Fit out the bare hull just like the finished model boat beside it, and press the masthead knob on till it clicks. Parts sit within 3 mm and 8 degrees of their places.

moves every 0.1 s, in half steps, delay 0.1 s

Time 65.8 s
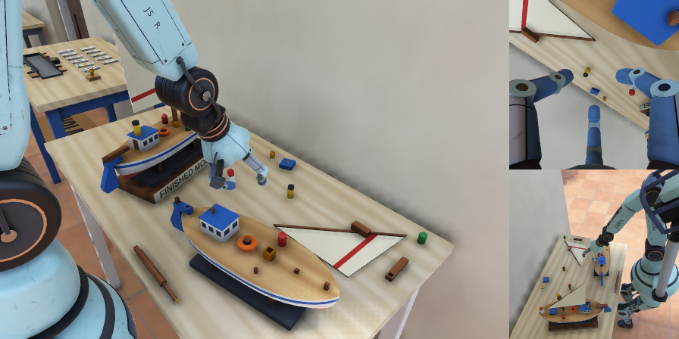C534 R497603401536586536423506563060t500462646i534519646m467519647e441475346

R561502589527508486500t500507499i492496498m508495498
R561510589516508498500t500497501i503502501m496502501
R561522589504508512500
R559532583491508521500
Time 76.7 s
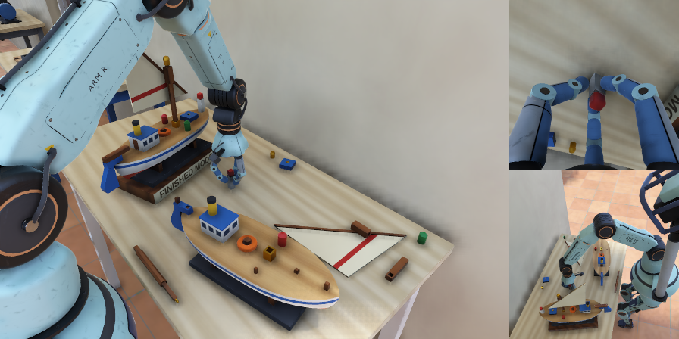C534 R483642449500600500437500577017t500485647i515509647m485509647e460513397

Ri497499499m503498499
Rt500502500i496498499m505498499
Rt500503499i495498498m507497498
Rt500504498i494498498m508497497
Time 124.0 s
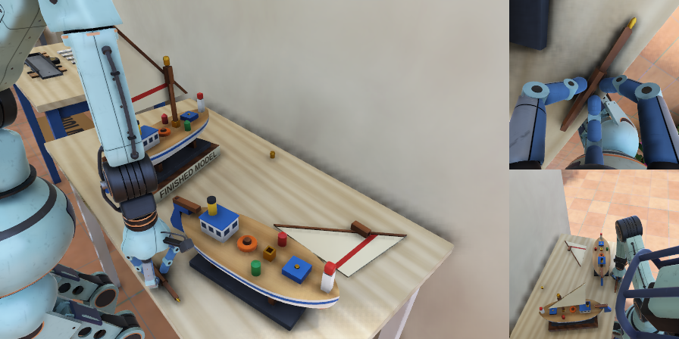C534 R447647370500600500424500435019t500481644i514508643m486509643e430500387

Rt500507502i496498501m503498499
Rt500507502m506497499
Rt500507502
Rt500510500m504498501
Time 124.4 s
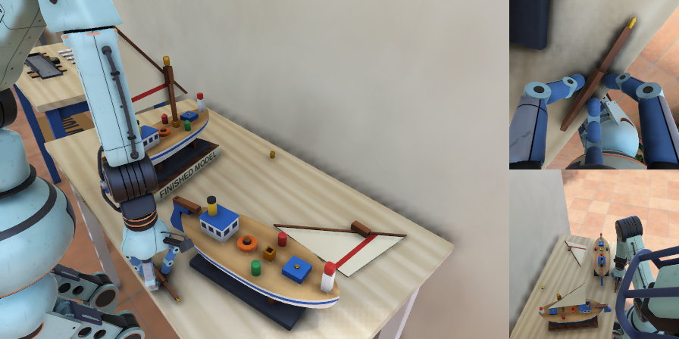C534 R447647370500600500424500435026t500479648i518511647m481511646e430500387

Rt500511499
Rt500511499i498498500m502498501
Rt500514496i498495499m503496500
Rt500518493i497492498m504493498
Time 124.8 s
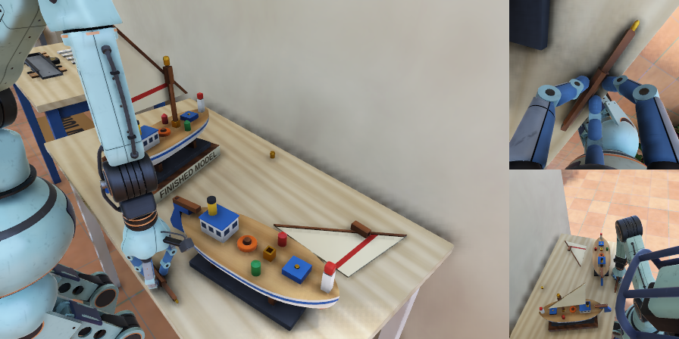C534 R447647370500600500424500435020t500485650i516512647m484511647e430500387

Rt500522488i497489497m505491497
Rt500523487i496487495m505488495
Ri495485495m503486495
hold
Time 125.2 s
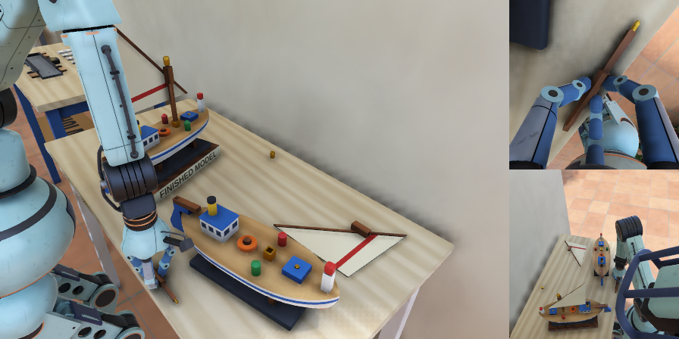C534 R447647370500600500424500435019t500487649i516512648m485512648e430500387

hold
R500482500499498498500
R500458497494496495500
R508434487485488486500
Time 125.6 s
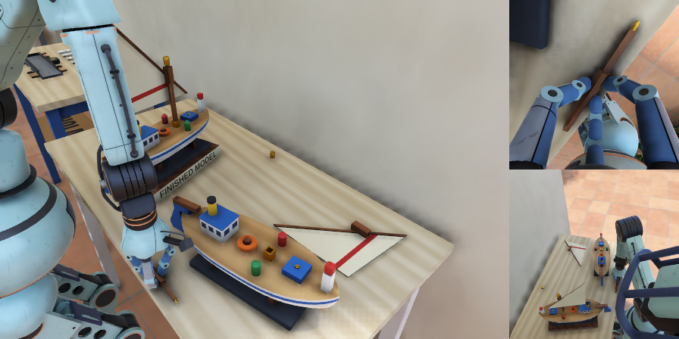C534 R447646370500600500425500434018t500487649i515512647m485512647e429499387

R517420476475478479500
R525420463467474474500
R531426453463472470500
R536432447464472467500
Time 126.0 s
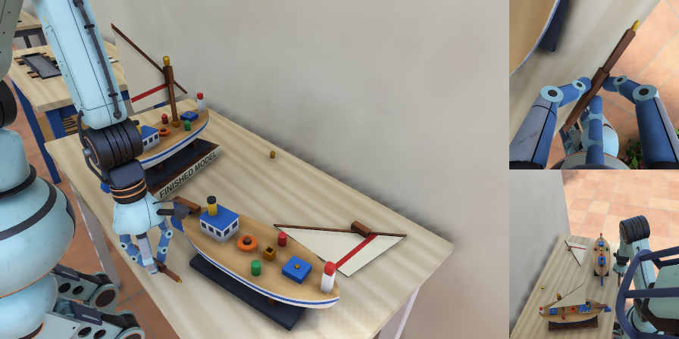C534 R451630364516597484434498425018t500487649i515512647m485512647e416487394

R539436448468472466500
R543438447470470462500
R547440449474470460500
R553438450480470458500
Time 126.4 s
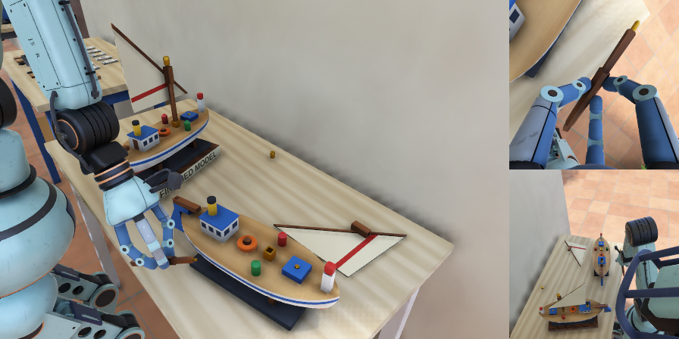C534 R460615353545584468451493413018t500487649i515512647m485512647e407482395

R555440453486470456500
R557440459492468454500
R557442466495466455500
R557444474499464457500
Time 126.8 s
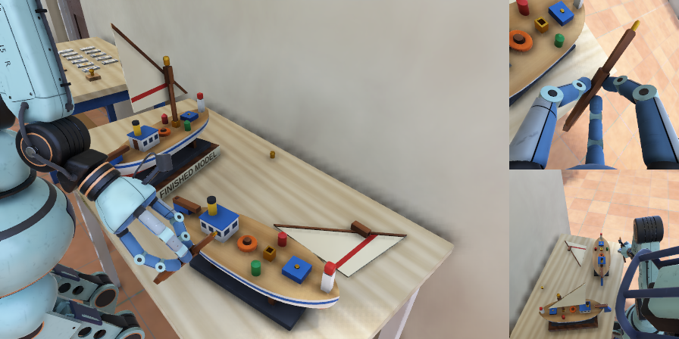C534 R473601343575560474470496405018t500487649i515512647m485512647e405482387

R558446481501462457500
R557450491504458460500
R556454499504454465500
R554458510504452468500
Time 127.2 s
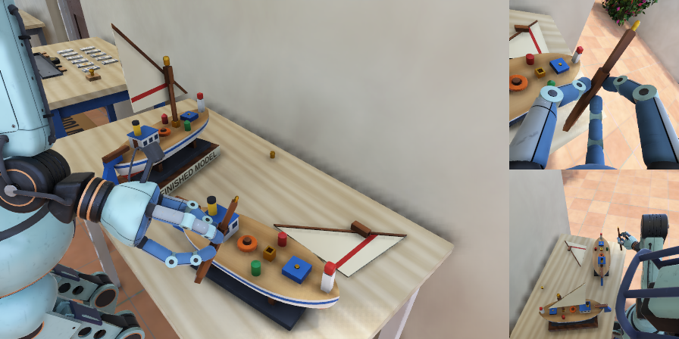C534 R486588340594534498497502400018t500487649i515512647m485512647e409488374

R552462522503452470500
R549472531503450476500
R545480539502448479500
R541492547503446480500
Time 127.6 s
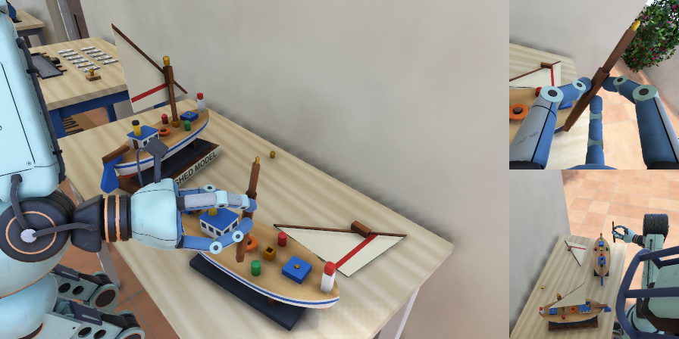C534 R497580345593514533533502406018t500487649i515512647m485512647e414496364

R538506554504446485500
R532528551505448489500
R523548545505452494500
R513556528505464497500
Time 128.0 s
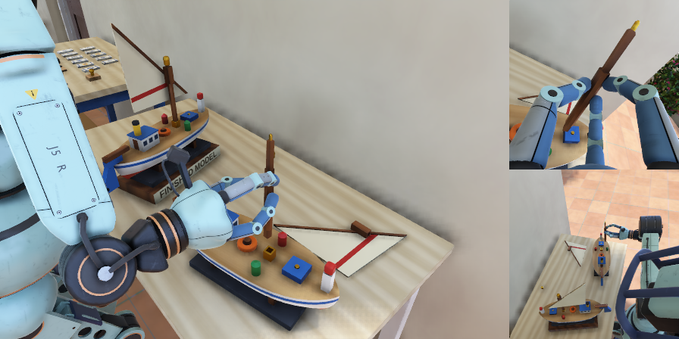C534 R504581357574503568568498426018t500487649i515512647m485512647e425510357

R507550513504478499500
R501528504
R500510500500498500500
hold
